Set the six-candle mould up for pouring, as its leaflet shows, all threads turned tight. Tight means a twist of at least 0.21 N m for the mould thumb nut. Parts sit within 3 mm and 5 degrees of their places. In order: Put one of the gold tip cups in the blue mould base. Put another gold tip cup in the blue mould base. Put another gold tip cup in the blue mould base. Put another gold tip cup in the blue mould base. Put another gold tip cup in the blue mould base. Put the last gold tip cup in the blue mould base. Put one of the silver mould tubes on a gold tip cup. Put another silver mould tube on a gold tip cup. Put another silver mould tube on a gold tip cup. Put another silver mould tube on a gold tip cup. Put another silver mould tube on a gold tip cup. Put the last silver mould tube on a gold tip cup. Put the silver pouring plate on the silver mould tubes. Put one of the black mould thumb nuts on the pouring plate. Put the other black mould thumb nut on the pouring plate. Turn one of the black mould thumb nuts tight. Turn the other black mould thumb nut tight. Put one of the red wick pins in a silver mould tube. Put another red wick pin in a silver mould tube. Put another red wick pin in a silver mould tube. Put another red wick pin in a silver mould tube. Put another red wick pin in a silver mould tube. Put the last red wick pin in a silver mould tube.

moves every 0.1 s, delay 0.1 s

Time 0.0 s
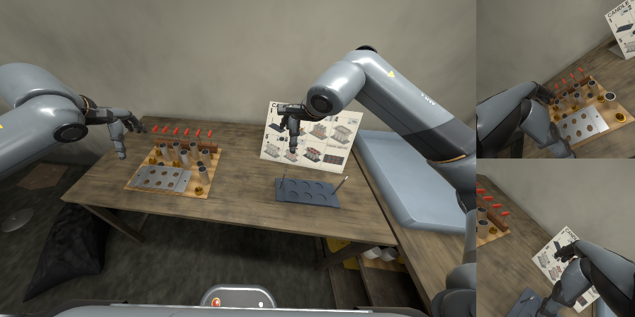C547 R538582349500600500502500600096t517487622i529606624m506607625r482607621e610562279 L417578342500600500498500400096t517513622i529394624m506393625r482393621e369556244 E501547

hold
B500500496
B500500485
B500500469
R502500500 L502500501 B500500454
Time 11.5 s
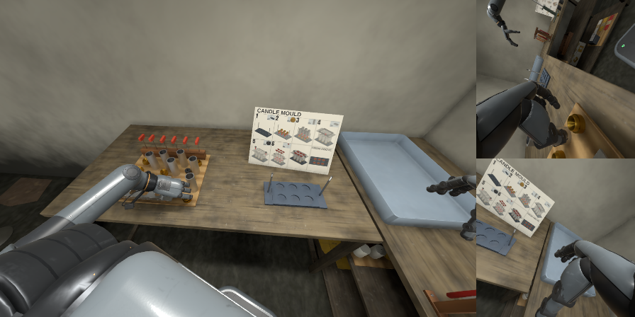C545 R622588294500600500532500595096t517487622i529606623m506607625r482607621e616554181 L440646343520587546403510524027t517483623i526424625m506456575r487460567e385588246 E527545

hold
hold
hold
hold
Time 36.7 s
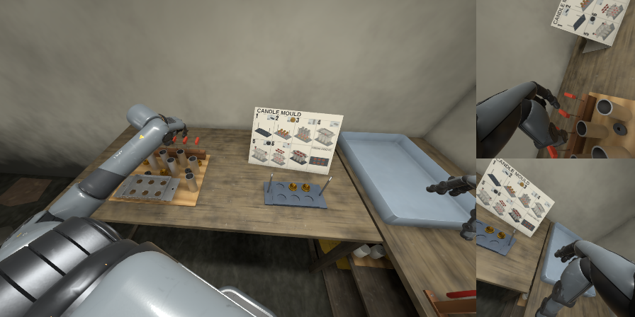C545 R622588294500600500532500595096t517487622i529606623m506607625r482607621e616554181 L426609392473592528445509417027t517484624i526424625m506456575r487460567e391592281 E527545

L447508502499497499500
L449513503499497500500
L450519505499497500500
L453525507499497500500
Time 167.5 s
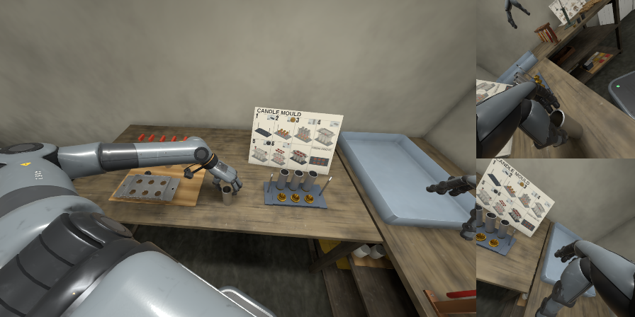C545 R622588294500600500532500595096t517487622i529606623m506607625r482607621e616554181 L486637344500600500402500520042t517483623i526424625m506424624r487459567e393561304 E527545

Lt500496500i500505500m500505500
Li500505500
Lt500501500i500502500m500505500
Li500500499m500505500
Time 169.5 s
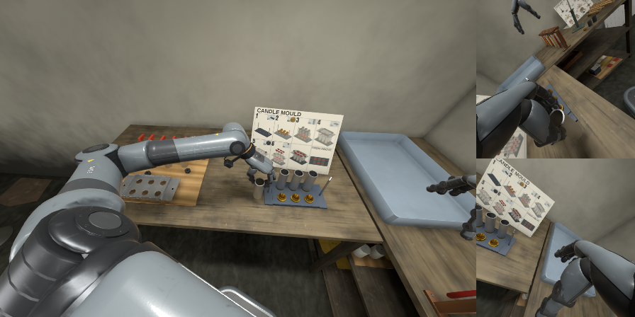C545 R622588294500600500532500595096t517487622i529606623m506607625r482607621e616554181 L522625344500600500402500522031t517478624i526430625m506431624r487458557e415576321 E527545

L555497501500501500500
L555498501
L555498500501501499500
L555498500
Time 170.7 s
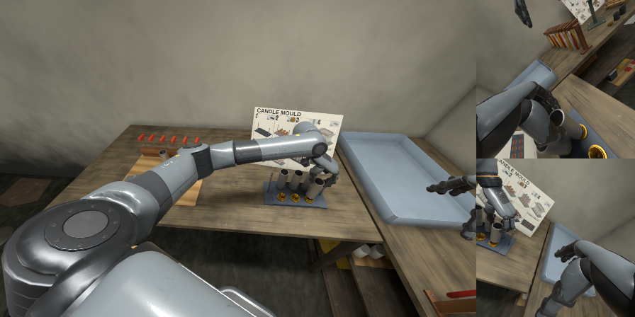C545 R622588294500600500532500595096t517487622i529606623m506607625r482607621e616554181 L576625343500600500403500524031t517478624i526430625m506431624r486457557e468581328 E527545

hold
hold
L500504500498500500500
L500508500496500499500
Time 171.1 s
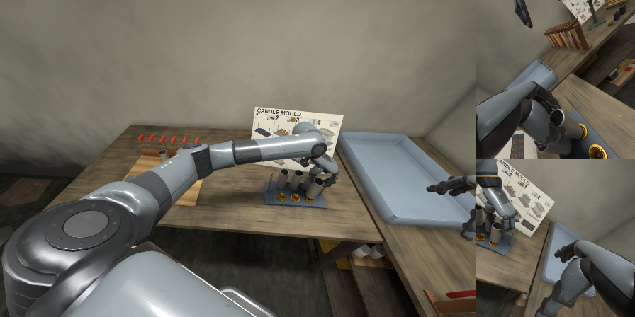C545 R622588294500600500532500595096t517487622i529606623m506607625r482607621e616554181 L576625344500600500403500524031t517478624i526430625m506431624r486457557e468581328 E527545

L500509500
L500508499
L500507499
L499509499
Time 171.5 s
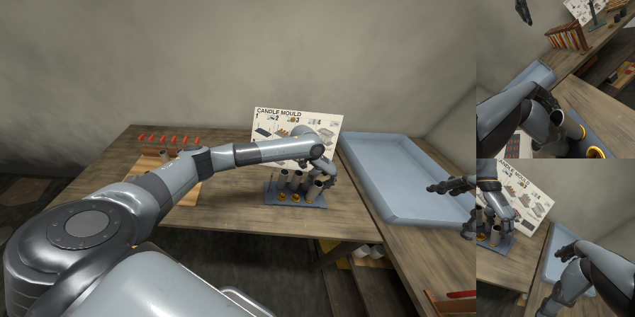C545 R622588294500600500532500595096t517487622i529606623m506607625r482607621e616554181 L577628343501600497403502524031t516478624i526430625m506431624r486457557e468582327 E527545

L499510500
hold
hold
L498509499
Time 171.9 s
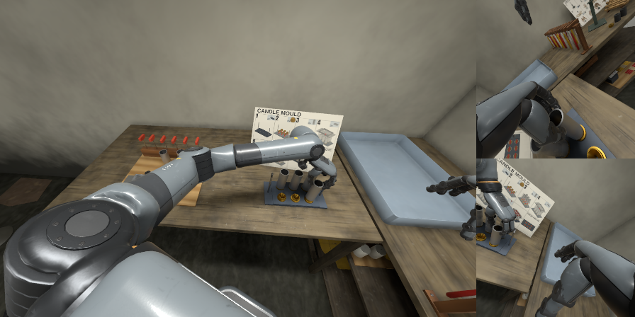C544 R622588294500600500532500595096t517487622i529606623m506607625r482607621e616554181 L577629344502600497403502524031t516478623i526431625m506431624r486457557e469583327 E527545

hold
hold
L498505500e501497502
L499501500
L499501499
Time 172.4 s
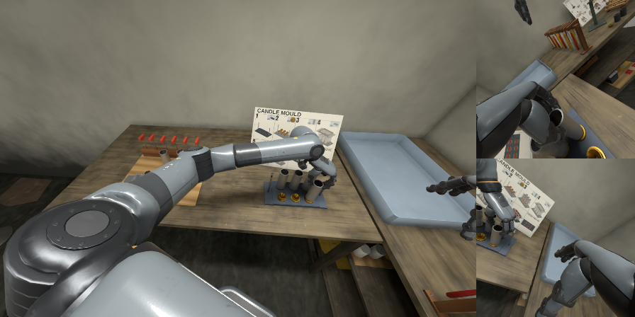C544 R622588294500600500532500595096t517487622i529606623m506607625r482607621e616554181 L577629344502600497403502524031t516478623i526431625m506431624r486457557e468582327 E527545

hold
Lm500507498
hold
hold
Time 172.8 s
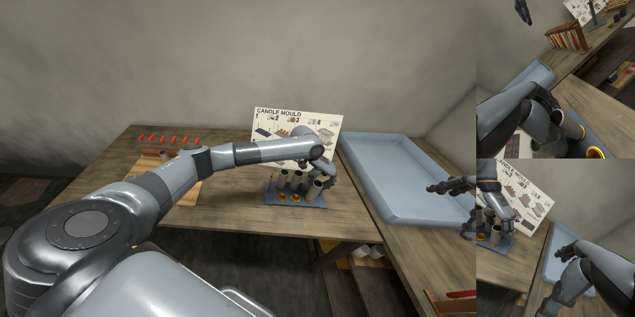C545 R622588294500600500532500595096t517487622i529606623m506607625r482607621e616554181 L577629343501600497403502524031t516478624i526431625m506431624r486457557e468582327 E527545

L499504499
L498507498500500499500
L498509499
L498512499
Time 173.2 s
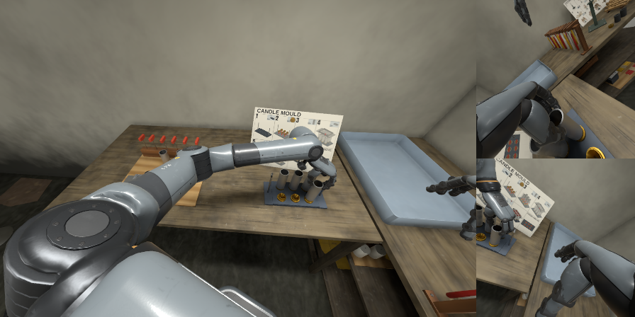C544 R622588294500600500532500595096t517487622i529606623m506607625r482607621e616554181 L577629343503600497403503524031t516478624i526431625m506431624r486457557e467582327 E527545

L498516499
L499517499t504482496m500508498
L499512500
hold
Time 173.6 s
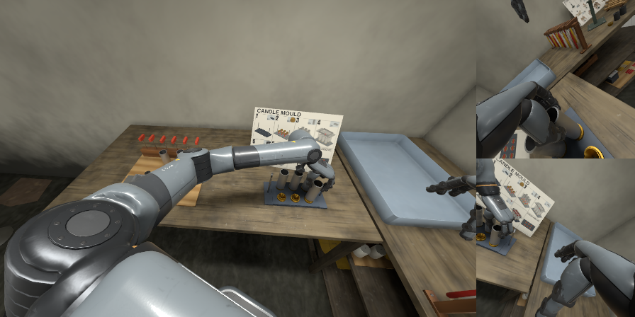C544 R622588294500600500532500595096t517487622i529606623m506607625r482607621e616554181 L576633343503600497403503524031t517478624i525431625m506430624r486457557e467584326 E527545

hold
hold
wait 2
L500500500t501486497i499507498m500506498
Lt500495499i500503499m500502499
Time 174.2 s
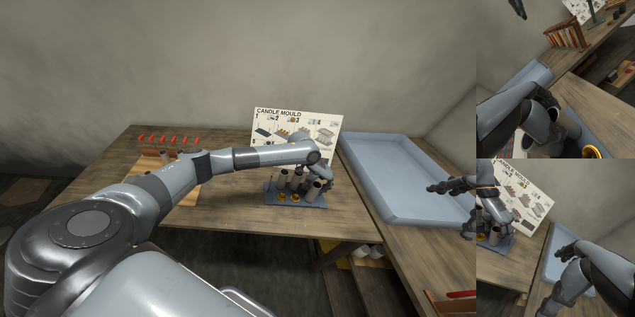C545 R622588294500600500532500595096t517487622i529606623m506607625r482607621e616554181 L576634343502600497403503524031t518478624i526431625m506431624r486457557e467584326 E527545

Lt500501500i500499500m500499500
Lt500501500i500499500m500499500
Lt500502500i500498500m500498500
Lt500502500i500498500m500498500
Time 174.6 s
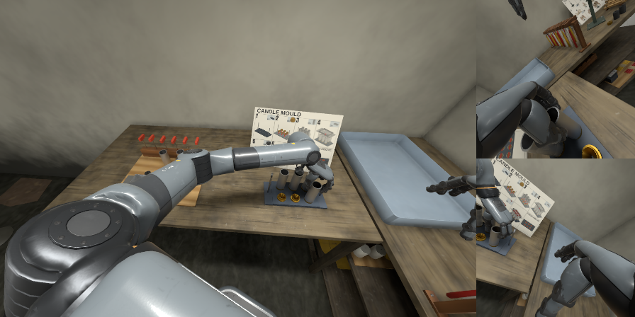C545 R622588294500600500532500595096t517487622i529606623m506607625r482607621e616554181 L576635343502600497403503524035t518480624i526430625m506429624r486457557e467584326 E527545

Lt500505500i501493500m500494500r500501501
Lt500506500i501492500m500492500r500501505
Lt500504500m500494500
Lt499502500r500501505
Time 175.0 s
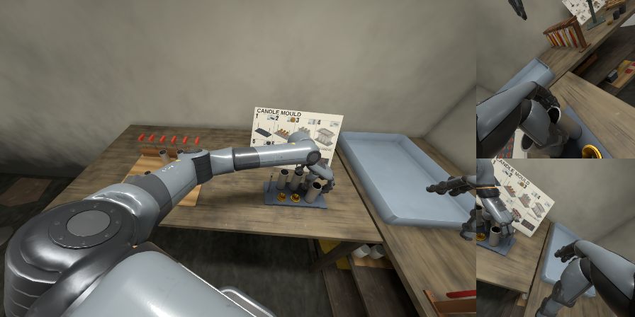C545 R622588294500600500532500595096t517487622i529606623m506607625r482607621e616554181 L576634343502600497403503524047t518485624i526422625m506422625r487459559e467584326 E527545

Lr500501505
Lr500501505
hold
hold
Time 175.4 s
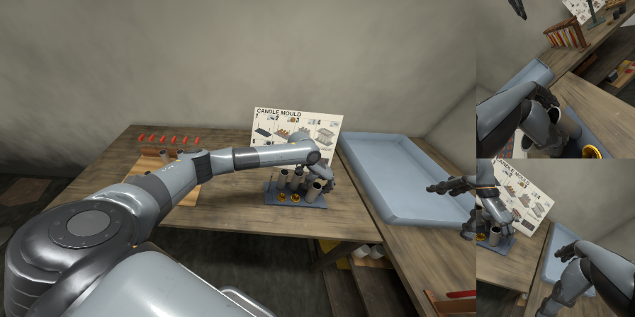C545 R622588294500600500532500595096t517487622i529606623m506607625r482607621e616554181 L576634343502600497403503524049t517486624i527421625m506421625r487460566e467584326 E527545

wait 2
L500498500
L500489500
L498479500
L488469503
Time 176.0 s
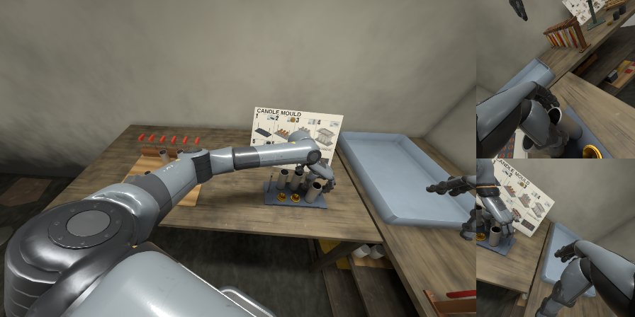C545 R622588294500600500532500595096t517487622i529606623m506607625r482607621e616554181 L576632343502600497403503524049t517486624i527421625m506421625r487460567e467584326 E527545

L477464507501500500500
L464470512
L454482515501500500500
L449492517502500500500
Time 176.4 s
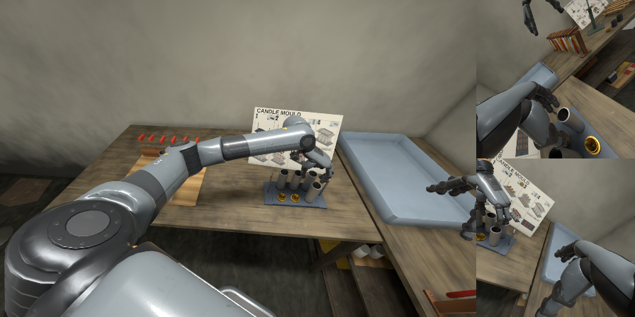C544 R622588294500600500532500595096t517487622i529606623m506607625r482607621e616554181 L567619346503600498403503524049t517486624i527421625m506421625r487460567e457580330 E527545

L447497517502500500500e454495498
L447500517502500501500e454493495
L448502517503500501500e457493492
L447503517503500500500
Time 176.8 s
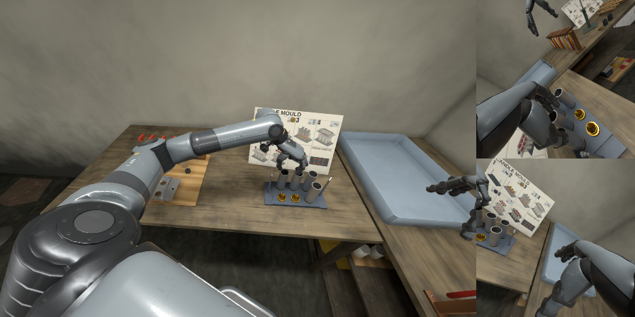C545 R622588294500600500532500595096t517487622i529606623m506607625r482607621e616554181 L544616354503600502403503524049t517486624i527421625m506421625r487460567e438578329 E527545

L447502517503500500500
L447502517503500500500
L447502517503499500500
L447502517503499500500
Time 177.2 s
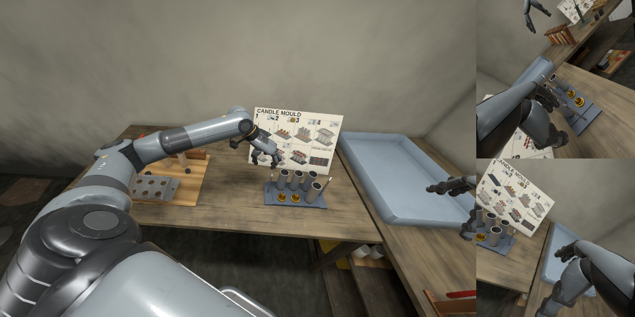C545 R622588294500600500532500595096t517487622i529606623m506607625r482607621e616555181 L521617361504600508403502524049t517486624i527421625m506421625r487460567e419575323 E527545

L449501516503500500500
L449501517503500501500
L448502517503499501500e475481483
L447502517503499500500
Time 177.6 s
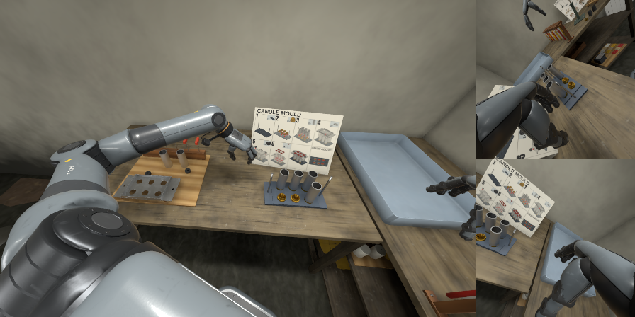C545 R622588294500600500532500595096t517487622i529606623m506607625r482607621e616555181 L498617369505599513403501523049t517486624i527421625m506421625r487460567e405569315 E527545

L448501517503500500500
L448501517503500500500
L449502517503499500500
L448502517503499500500
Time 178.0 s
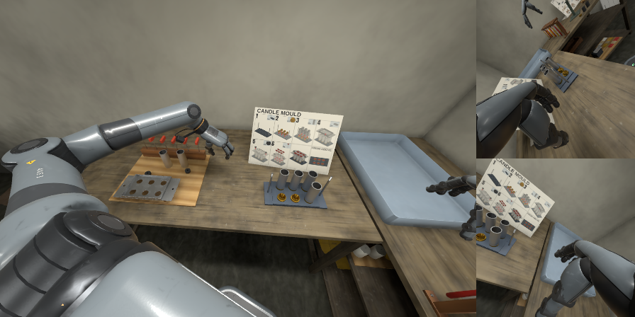C545 R622588294500600500532500595096t517487622i529606623m506607625r482607621e616554181 L475618377505598518403501522049t517486624i527421625m506421625r487460567e396561308 E527545

L448501517503500500500e491489489
L448501517503500500500e494492492
L449502517502499501500e496495495
L449503517502499501500
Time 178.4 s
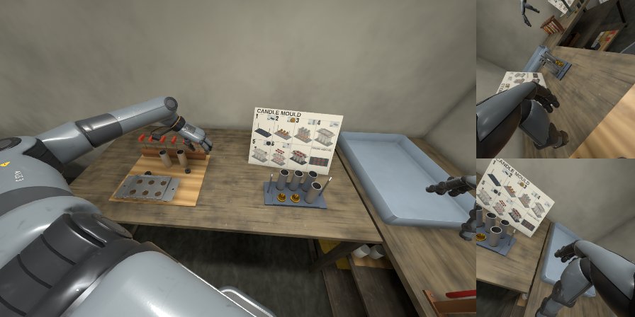C545 R622589294500600500532500595096t517487622i529606623m506607625r482607621e616555181 L452619385506597523402501522049t517486624i527421625m506421625r487460567e392558303 E527545

L450504518502500500500
L455510518502500500500
L463517517
L478520514
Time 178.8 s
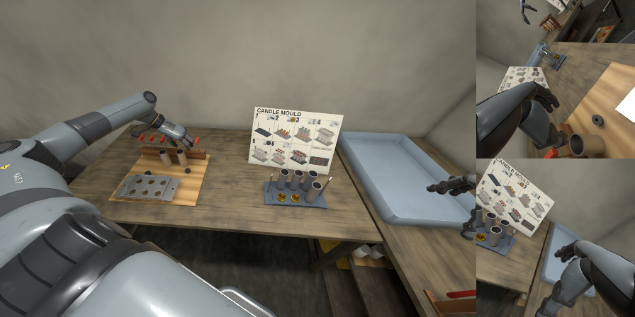C545 R622587294500600500532500595096t517487622i529606623m506607625r482607621e616554181 L431620393507596526402501522049t517486624i527421625m506421625r487460567e392560303 E527545

L493518509
L500510504
L501503500
hold
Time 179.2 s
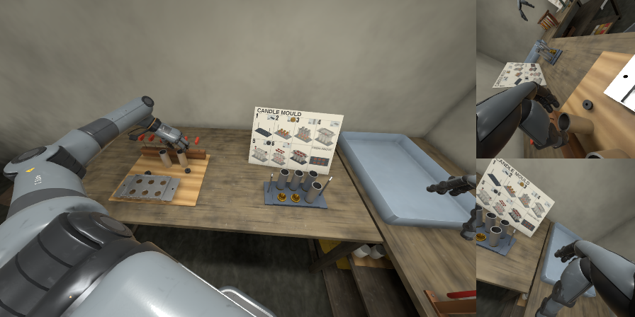C545 R622588294500600500532500595096t517487622i529606623m506607625r482607621e616554181 L425628397506596526402501521049t517486624i527421625m506421625r487460567e396566306 E527545

hold
hold
L500508500
L500516500
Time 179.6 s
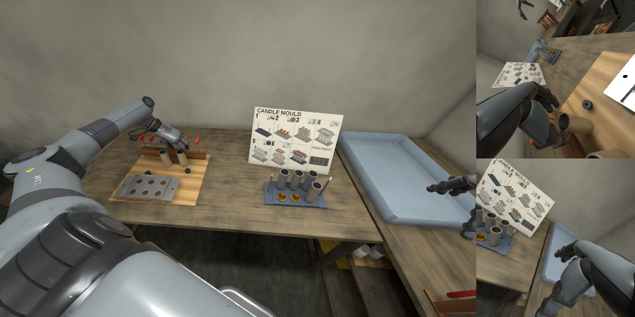C545 R622588294500600500532500595096t517487622i529606623m506607625r482607621e616554181 L425628397506596526402500521049t517486624i527421625m506421625r487460567e396566307 E527545

L501517501501500500500
L501513503
hold
hold
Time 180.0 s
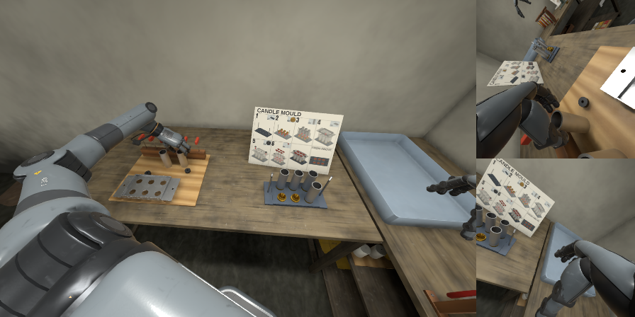C545 R622588294500600500532500595096t517487622i529606623m506607625r482607621e616554181 L425634397506596527402500521049t517486624i527421625m506421625r487460567e397570307 E527545

L500500500
hold
L500500500t500497500i500503500m500503500
Lt500495500i500505500m500505500
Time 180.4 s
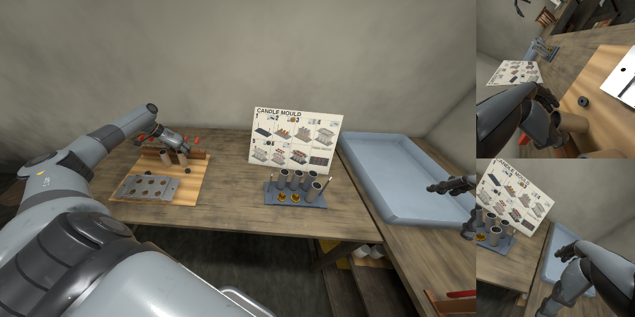C545 R622588294500600500532500595096t517487622i529606623m506607625r482607621e616554181 L425635398506596527402500521049t517486624i527421625m506421625r487460567e397570307 E527545

Lt500495500m500505500
Lt500495500i500505500m500505500
Lt500495500i500505500m500505500
Li500505500m500505500
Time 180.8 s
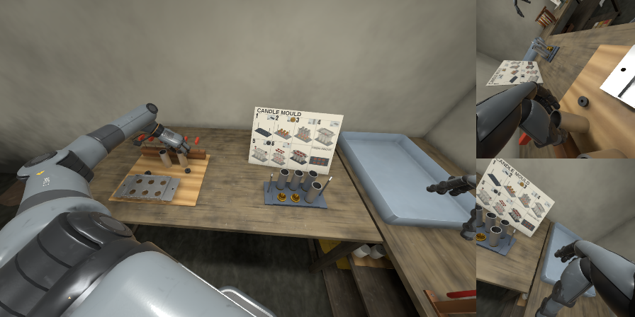C545 R622588294500600500532500595096t517487622i529606623m506607625r482607621e616554181 L425635398506596527402500521039t517482624i526426625m506426625r487460567e397570307 E527545

Lt500495500i500505500m500505500
Lt500497500i500501500m500501500
Lt501489498i500504499m500503499r500500498
Lt502482496i499507498m500506497r500500497
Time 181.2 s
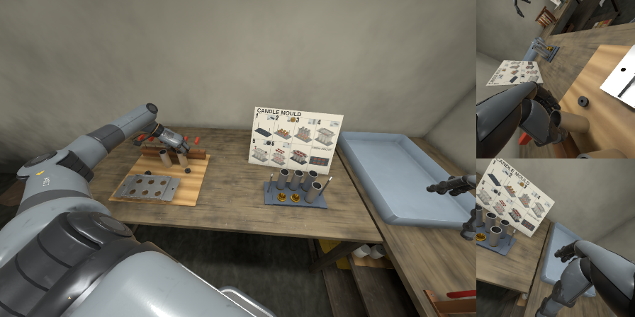C545 R622588294500600500532500595096t517487622i529606623m506607625r482607621e616554181 L425635398506596527402500521034t516480624i526429625m506430625r487460567e397570307 E527545

Lt502481495i499509498m500508497
Lt501481495i499511498m500510497r500500497e501505499
L500499500r500500497e503514498
Le505521498
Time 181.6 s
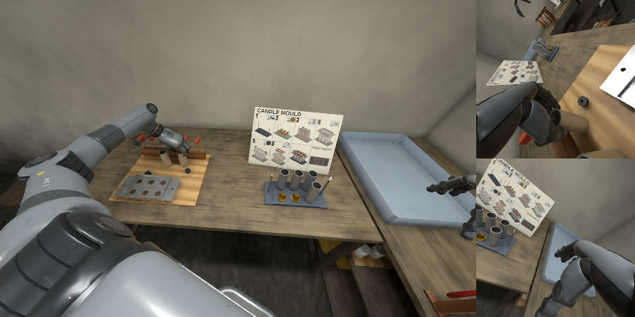C545 R622588294500600500532500595096t517487622i529606623m506607625r482607621e616554181 L425635398506596527402500521032t517477623i526429625m506430624r487460563e397571307 E527545

L500499501r500500497e507522498
Le508521498
Le510522498
L500498499r500499498e510520498
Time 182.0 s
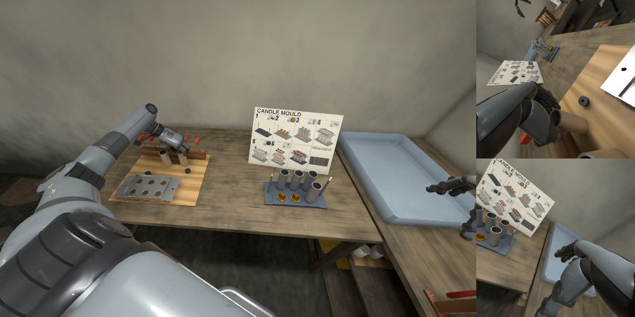C545 R622588294500600500532500595096t517487622i529606623m506607625r482607621e616554181 L425635398506596527402500521031t516478623i526430625m506430625r487460560e400580306 E527545

L499493498e505511497
L500488496
L505480491500499500500r500499498
L513474486500498500500
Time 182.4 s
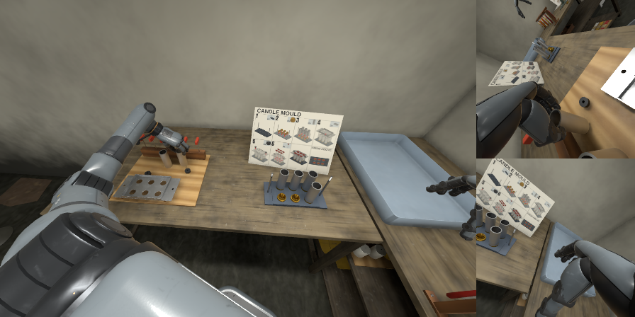C545 R622588294500600500532500595096t517487622i529606623m506607625r482607621e616554181 L425632397506596527402500521031t516478623i526430625m506430625r487459558e402585305 E527545

L525475479500497500500
L535478474500495500500
L542483472500494500500
L544486472500493499500
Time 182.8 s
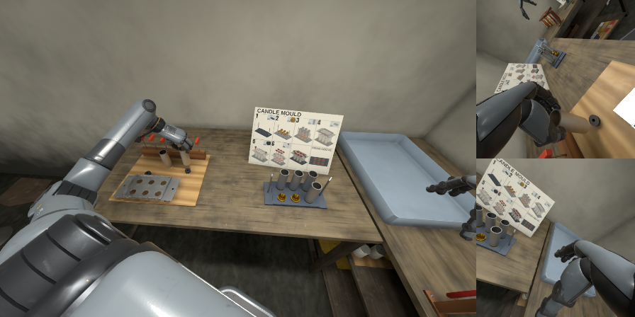C545 R622588294500600500532500595096t517487622i529606623m506607625r482607621e616554181 L435622388504596527401499516031t516478623i526430625m506430625r487458556e396586296 E527545

L545487472500492499500
L545487473500491499500
L546487473500491499500
L547487473499491499500
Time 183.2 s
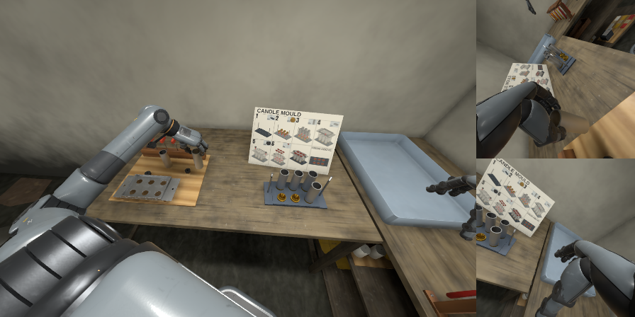C545 R622588294500600500532500595096t517487622i529606623m506607625r482607621e616554181 L454616376500596528400499503031t516478623i526430625m506430625r487458556e393588289 E527545

L547487475499490499500
L547486476500489499500
L548486477500489499500
L548487479500489499500
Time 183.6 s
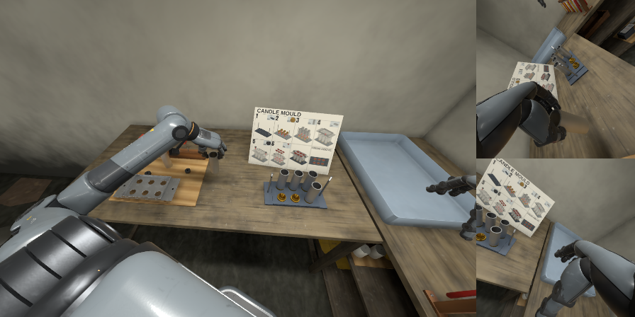C545 R622588294500600500532500595096t517487622i529606623m506607625r482607621e616554181 L475610365496596527401499488031t516478623i526430625m506430625r487458556e393589290 E527545

L549487481500489499500
L549487483500489499500
L550487485500488499500
L550487486500488499500
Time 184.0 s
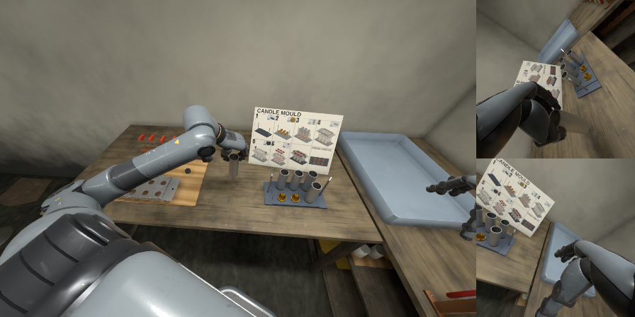C545 R622588294500600500532500595096t517487622i529606623m506607625r482607621e616554181 L496605356491596526404499471031t516478623i526430625m506430625r487458556e401588302 E527545

L551487488500489499500
L551487490500489499500
L552487491500490499500
L552489491500490499500
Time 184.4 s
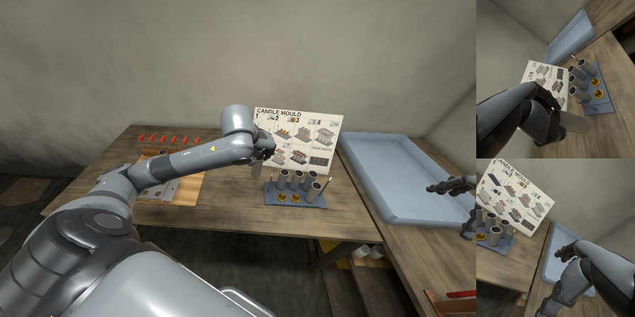C545 R622588294500600500532500595096t517487622i529606623m506607625r482607621e616554181 L519599351487596524411499454031t516478623i526430625m506430625r487458556e422590317 E527545

L552494492500490500500e556493520
L552499492500491500500
L550509493500491499500
L547520493500492499500
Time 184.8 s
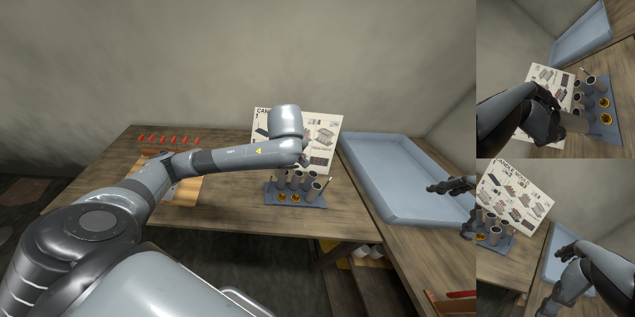C545 R622588294500600500532500595096t517487622i529606623m506607625r482607621e616554181 L542596347483596522419499441031t516478623i526430625m506430625r487458556e448587326 E527545

L538532494500493499500
L529542496501493499500
L517546498500495499500
L508544499500497499500
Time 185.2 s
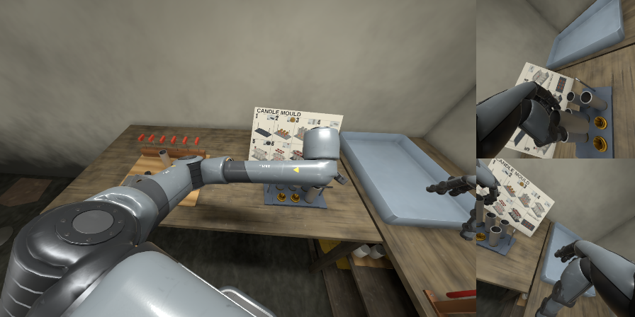C545 R622588294500600500532500595096t517487622i529606623m506607625r482607621e616554181 L559609344480596520427500431031t516478623i526430625m506430625r487458556e464590324 E527545

L502535500500498499500
L500525500
L500512500
L499504500
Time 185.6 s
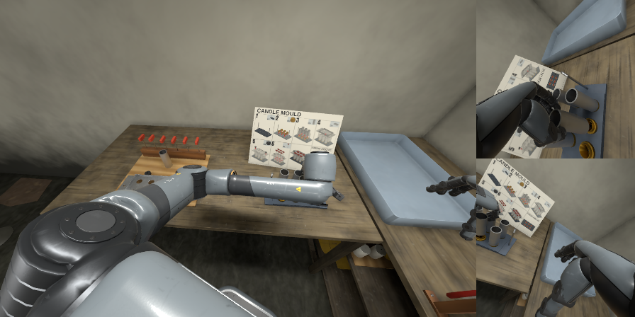C545 R622588294500600500532500595096t517487622i529606623m506607625r482607621e616554181 L562625344480596520430500429031t516478623i526430625m506430625r487458556e464595320 E527545

Lt503482496r500499500
hold
hold
L499504499500500498500
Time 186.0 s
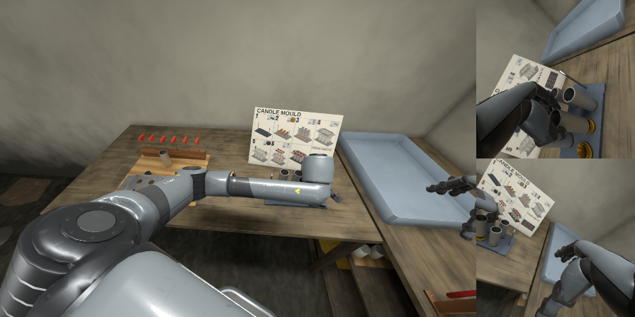C545 R622588294500600500532500595096t517487622i529606623m506607625r482607621e616554181 L561626344480596519430500429031t517478624i526430625m506430625r486457556e464596320 E527545

L498509499499500497500
L498509499499500498500
L499508500
L500508500
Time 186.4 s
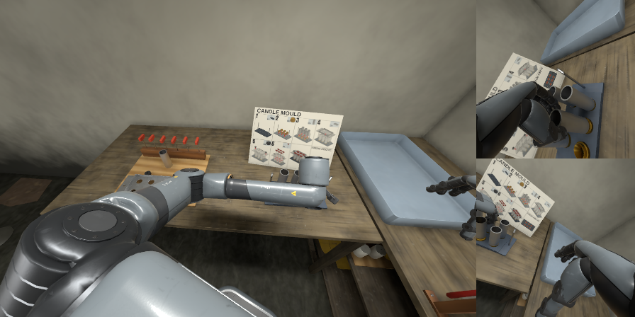C545 R622588294500600500532500595096t517487622i529606623m506607625r482607621e616554181 L561629344483597519430502429031t518478624i526430625m506431625r486457556e462597319 E527545

L500507500t500481496
L500505500
hold
hold
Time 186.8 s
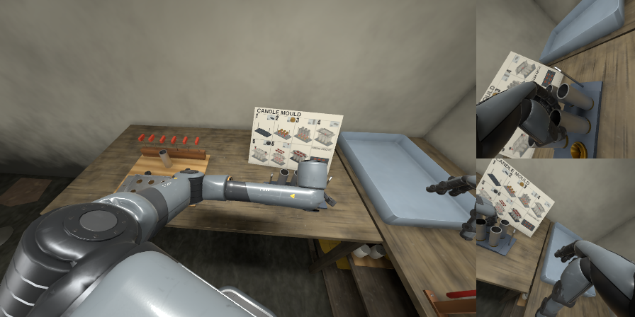C545 R622588294500600500532500595096t517487622i529606623m506607625r482607621e616554181 L561632344483597519430502429031t517478624i526430625m506430625r486457556e461598318 E527545

hold
Lt501486497i499508498m500507498
Lt501495499i500503499m500503499
Lt500501500i500499500m500499500
Lt500501500i500498500m500499500
Lt500502500i500498500m500498500
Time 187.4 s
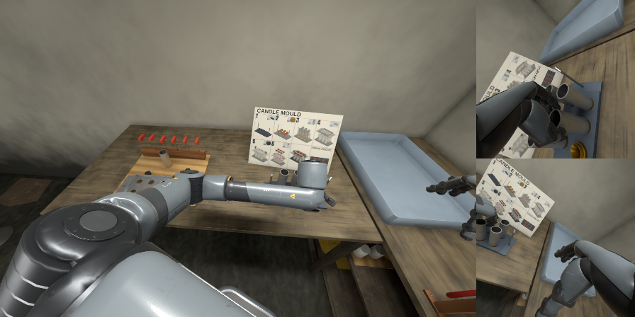C544 R622588294500600500532500595096t517487622i529606623m506607625r482607621e616554181 L561632344483597519430502429034t516480624i526429625m506429625r486457556e462598318 E527545

Lt500502500i500498500m500498500
Lt500505500i501494500m500494500r500501502
Lt500506500i501493500m500492500r500501505
Lt501505500m500494500r500501505
